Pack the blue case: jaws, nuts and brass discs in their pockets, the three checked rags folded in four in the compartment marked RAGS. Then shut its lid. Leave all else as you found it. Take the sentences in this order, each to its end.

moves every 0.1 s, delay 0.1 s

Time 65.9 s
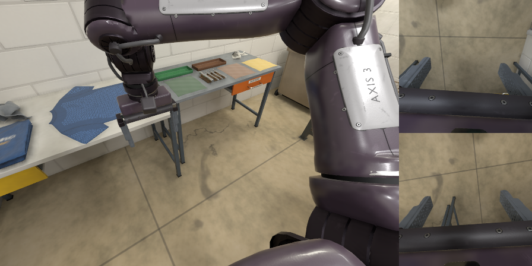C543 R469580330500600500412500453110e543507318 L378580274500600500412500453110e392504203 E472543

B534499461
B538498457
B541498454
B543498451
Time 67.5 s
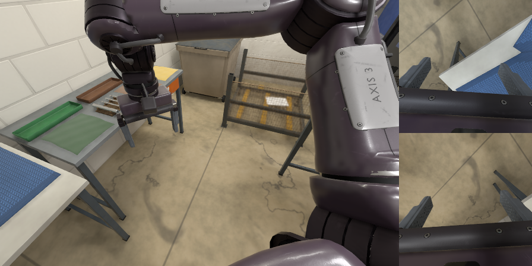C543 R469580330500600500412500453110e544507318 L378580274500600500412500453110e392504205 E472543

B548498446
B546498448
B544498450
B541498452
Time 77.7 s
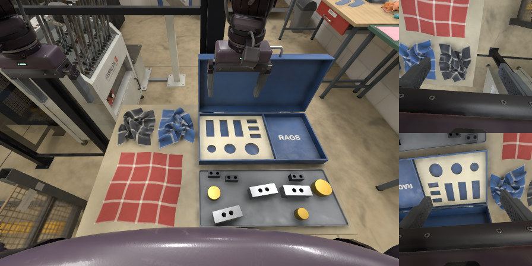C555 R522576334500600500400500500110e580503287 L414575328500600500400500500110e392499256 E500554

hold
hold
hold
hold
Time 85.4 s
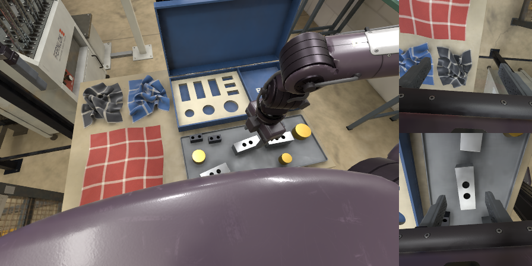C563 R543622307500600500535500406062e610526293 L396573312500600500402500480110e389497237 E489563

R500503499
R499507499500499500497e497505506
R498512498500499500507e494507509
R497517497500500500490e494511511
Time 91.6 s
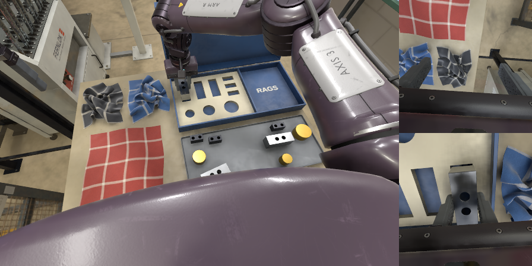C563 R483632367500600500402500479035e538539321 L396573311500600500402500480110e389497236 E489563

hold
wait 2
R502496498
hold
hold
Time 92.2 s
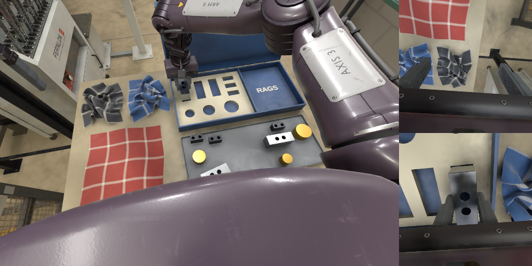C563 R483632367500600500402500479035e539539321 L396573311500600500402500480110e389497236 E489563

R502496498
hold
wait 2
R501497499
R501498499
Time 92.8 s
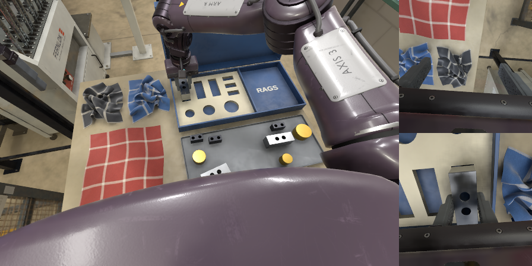C563 R483632367500600500402500479035e539539321 L396573311500600500402500480110e389497236 E489563

R502499499
R502500499
R502501499
R502501499
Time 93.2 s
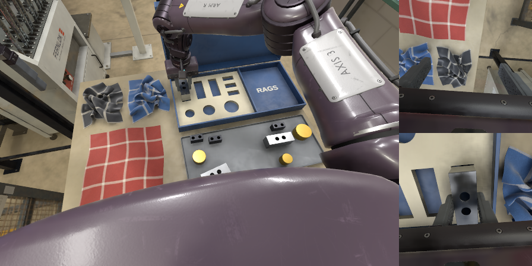C563 R483633367500600500402500479035e538540321 L396573311500600500402500480110e389497236 E489563

R502501498
R502502498
R502502498
R501501498
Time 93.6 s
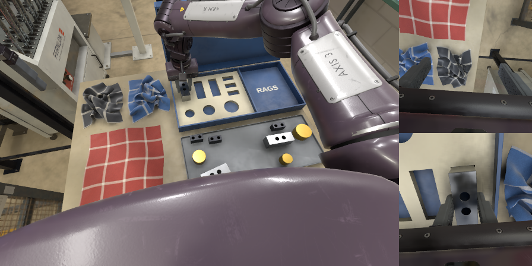C563 R484635367500600500402500479035e538541321 L396573311500600500402500480110e389497236 E489563

R501501498
R502500499
R502500499
R502501499
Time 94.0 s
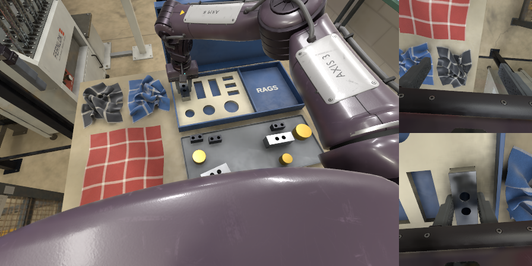C563 R483636367500600500402500479035e538542321 L396573311500600500402500480110e389497236 E489563

R501497499
hold
hold
hold
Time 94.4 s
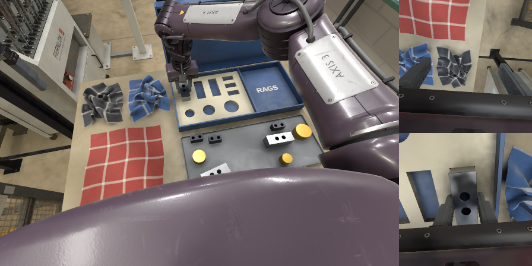C563 R483636367500600500402500479035e538542321 L396573312500600500402500480110e389497236 E489563

hold
hold
R502499498500500500515
hold
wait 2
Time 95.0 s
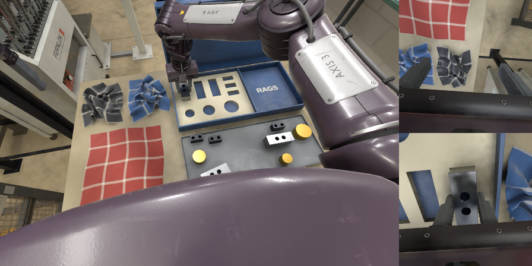C563 R483636367500600500402500479044e538542321 L396573311500600500402500480110e389497236 E489563

hold
hold
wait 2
R501497499 L501497499
R501491499e495493499 L501490499e501491504
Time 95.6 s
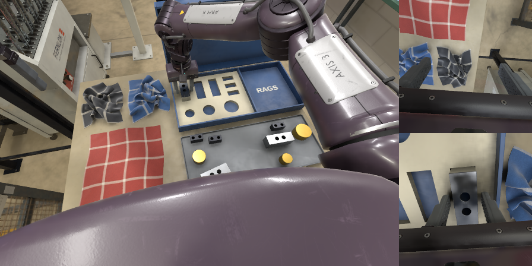C563 R483636367500600500402500479050e538542321 L396573312500600500402500480110e389497236 E489563

R501482499e496485499 L502481499e501482504
R502476498e496480499 L502476498e502478504
R502475498e497480499 L502475498e503478503
R502477499e496482499 L501477499e502479504
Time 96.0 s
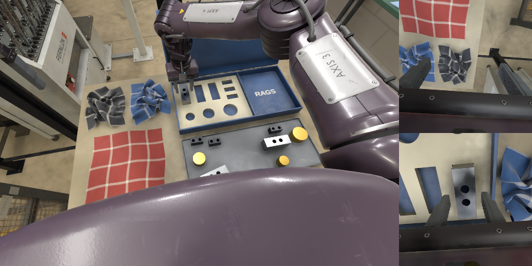C563 R483635367500600500402500479050e538541321 L396571311500600500402500480110e390496236 E489563

R502482499e495484499 L501481499e500481505
R501488499e495488499 L501488499e498484505
hold
hold
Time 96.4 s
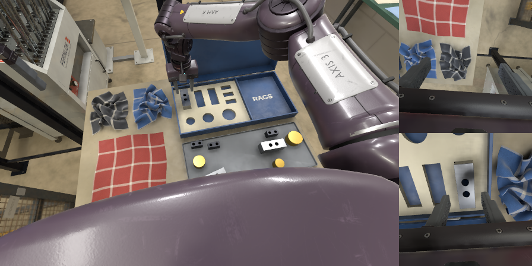C563 R483637368500600500402500479050e537542321 L396573312500600500402500480110e389497236 E489563

hold
hold
hold
R503498495500499500500
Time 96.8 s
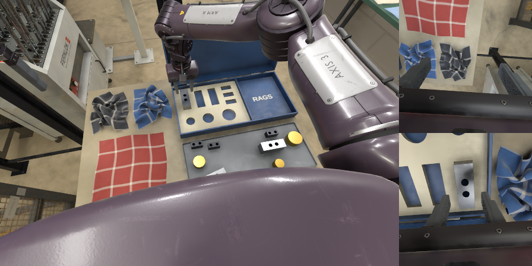C563 R483637367500600500402500479050e538542321 L396573311500600500402500480110e389497236 E489563

R504498491
R505499489500496500500
R505499487500491500500
R507499482500487500500
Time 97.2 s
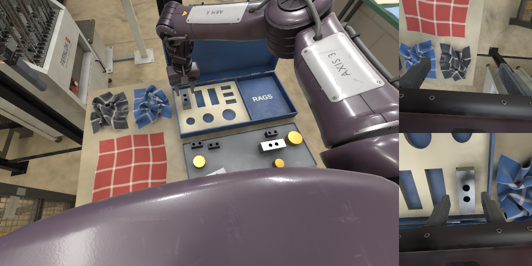C563 R485636363500600500404500472050e542541322 L396573311500600500402500480110e389497236 E489563

R509500475500485500500
R511500472500484500500
R511499471500483500500e517491500
R511499470500483500500e515489499
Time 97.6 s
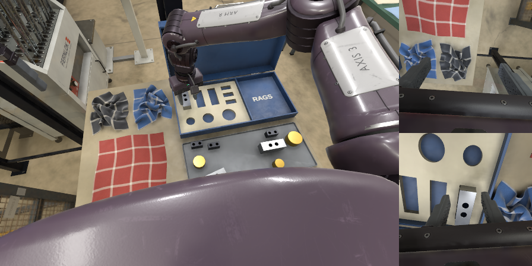C563 R489636352500600500414500449050e551537322 L396573311500600500402500480110e389497236 E489563

R511500470500483500500
R511500470500483500500
R510500470499483500500
R510500470499483500500
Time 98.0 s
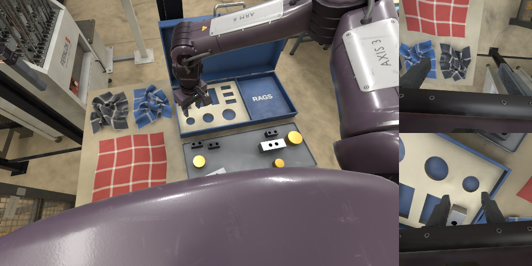C563 R493637339500600500430500428050e558534322 L396573312500600500402500480110e389497236 E489563

R511500471500483500500
R511500470500483500500
R511499470500484500500e507493498
R511499471500484500500
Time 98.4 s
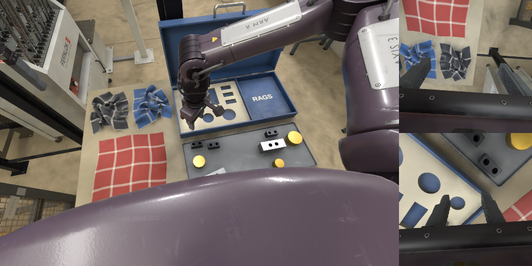C563 R497637326500600501451500413050e562532321 L396573312500600500402500480110e389497236 E489563

R511500471500483500504
R510500470499483500500
R510500471499483500500
R511500471500483500500e501495498
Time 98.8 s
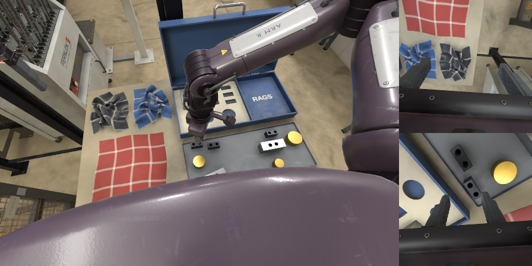C563 R501637313500600500476500403054e565530321 L396573312500600500402500480110e389497237 E489563

R511500470500483500500
R511500470500483500500
R511500470500483500500
R511500470500483500500
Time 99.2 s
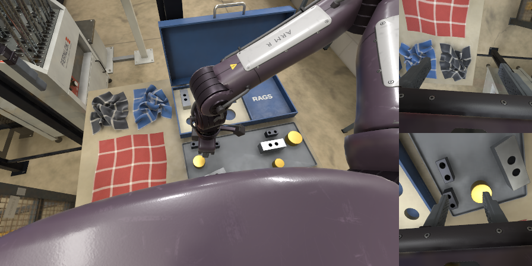C563 R506637301500600500502500400054e565528320 L396573312500600500402500480110e389497237 E489563

R510500471500483500503
R510500471500484500500e493497500
R510501471500484500500
R509502474500483500500
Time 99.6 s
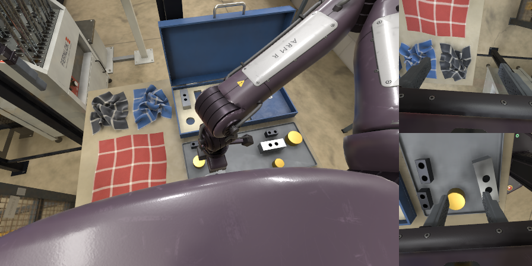C563 R510637288500600501527501404054e562528320 L396573312500600500402500480110e389497237 E489563

R508506478500484499503
R507518484500490499495
R505529489499497500500
R503527494
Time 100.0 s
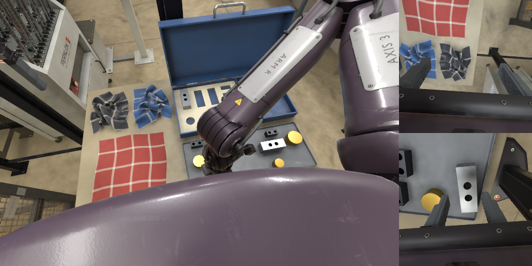C563 R513645281501600500542500409052e557534323 L396573312500600500402500480110e389497237 E489563

R502520498
R501514499e494507501
R500510499e497504501
R500506499
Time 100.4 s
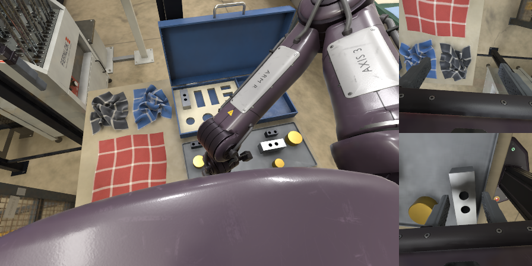C563 R512652280500600500542500409052e555540323 L396573312500600500402500480110e389497237 E489563

R501504499
R501502500
hold
hold
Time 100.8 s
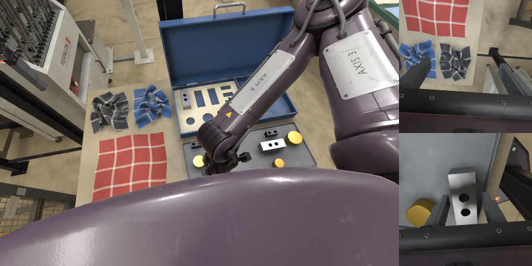C563 R513654280500600500542500409052e555541323 L396573312500600500402500480110e389497237 E489563

R501499499501500500460
R501499499501500500460
R501500499500500500460
hold
hold
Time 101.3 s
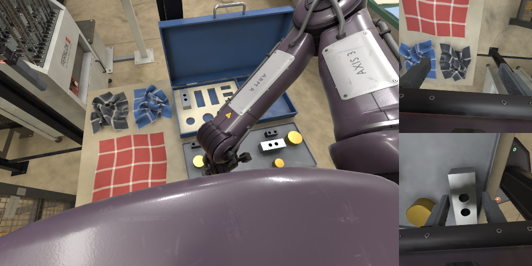C563 R513654280500600500542500409050e554541323 L396573312500600500402500480110e389497237 E489563

R501499499500500500460
R501499499500500500490
R501499499500500500490
R501499499500500500490
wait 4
R501494499
R501488499
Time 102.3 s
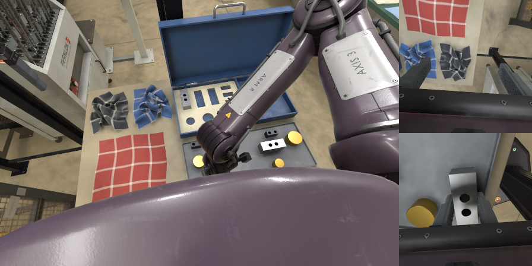C563 R513654280501600500542500409035e554540323 L396573312500600500402500480110e389497237 E489563

R501478499
R501470500
R500463506500502501500
R499463512500504501500
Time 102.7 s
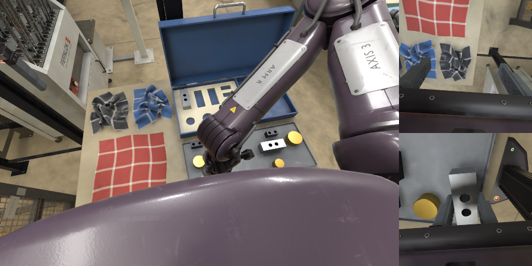C563 R513644281500600500541500409035e559532322 L396573312500600500402500480110e389497237 E489563

R498475518500509500500e519479492
R498487521500515500500e515489494
R496493525500517500500e513497496
R496496528500517500500e512500497
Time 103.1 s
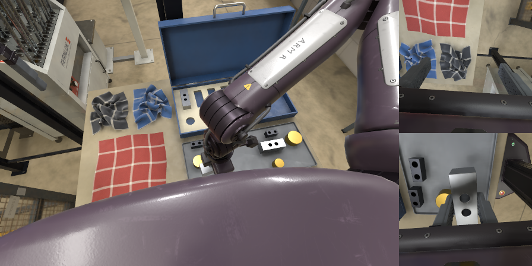C563 R511635289500600500525500403035e566526319 L396573312500600500402500480110e389497237 E489563

R496498529500517501500e511501497
R496497529501517501500e509501498
R497497528501517500500e505501499
R497497528501517500500e503501499
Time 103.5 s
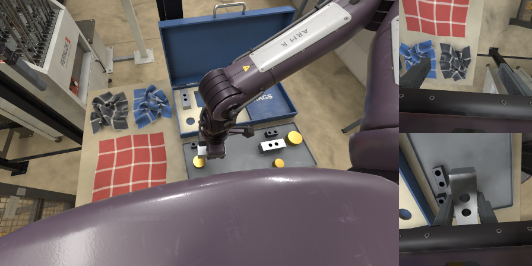C563 R509635302500600500499500400035e570527319 L396573312500600500402500480110e389497236 E489563

R496497529500516500500e504503500
R496497529500516501500e502504500 L501499499
R496497529500517501500e499502500
R497497529501517500500e497502501
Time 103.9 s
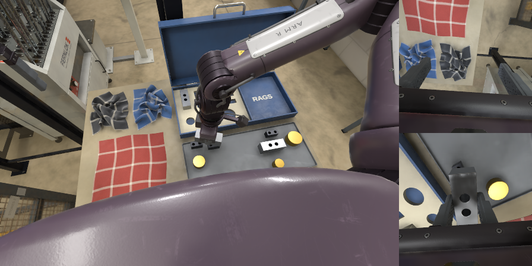C563 R507635315500600500474500404035e571528319 L396573312500600500402500480110e389497236 E489563

R497496528501517500500e496502501
R496496528500517500500e495503502
R496497528500517500500e494506503
R496497529501517501500e493504502
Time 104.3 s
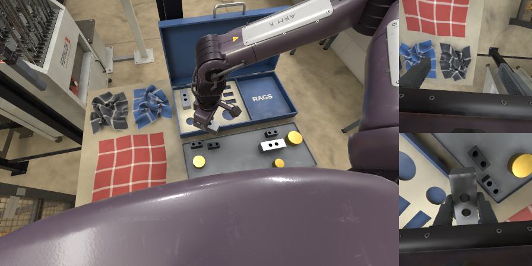C563 R505635329500600499449500414035e569530320 L396573312500600500402500480110e389497236 E489563

R497497529501517501500e491504502
R497496529500516500500e490505503
R496496528500516500500e487507504
R496496528501517500500e488505503
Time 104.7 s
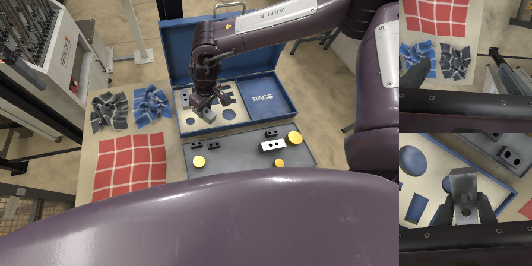C563 R503635342500600499429500430035e566532321 L396573311500600500402500480110e389497236 E489563

R496497528501517501500e486505503
R497497528501517501500e485506503
R497496528500517500500e483507503
R497496528500516500500e480508503
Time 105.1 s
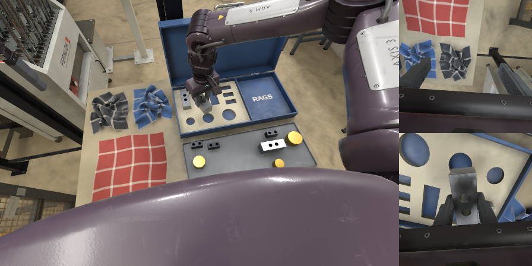C563 R501635355500600500413500451035e560535322 L396573311500600500402500480110e389497236 E489563

R497498526501516500500e482508502
R497500522501516500500e481511502
R498506518501512500500e482514502
R499511516501508501500e482513501
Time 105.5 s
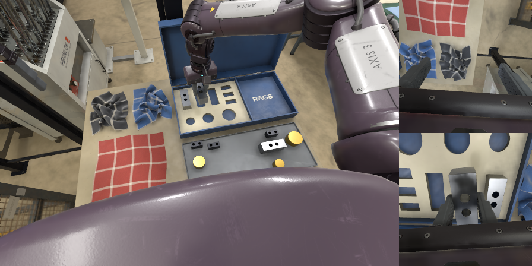C563 R500636366500600500404500474035e553540322 L396573311500600500402500480110e389497236 E489563

R500516508e484514500 Le502499505
R501517502500501500500e488512500
R501513498
R502506498
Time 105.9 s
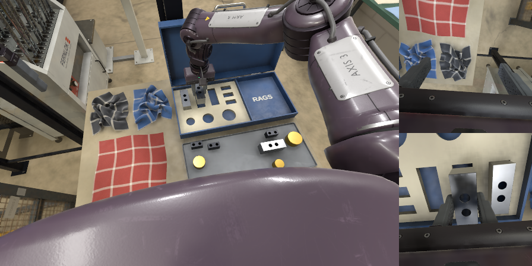C563 R499645370500600499402500479035e549545323 L396573311500600500402500480110e389497235 E489563

R501501498
hold
hold
R502496499
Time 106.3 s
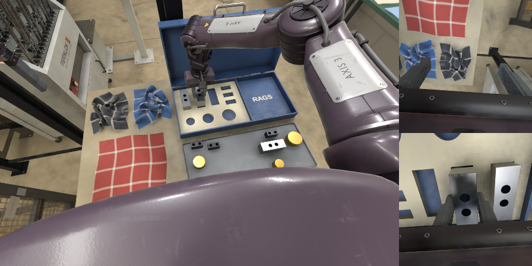C563 R499647370500600500402500479035e549546323 L396573311500600500402500480110e389497236 E489563

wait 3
R501497498
R501498498
R502499499
R502500499
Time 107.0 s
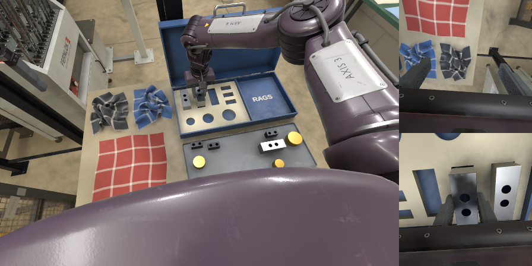C563 R499648370500600500402500479035e549546323 L396573311500600500402500480110e389497236 E489563

R501500498
R501501498
R501501499
R501502499
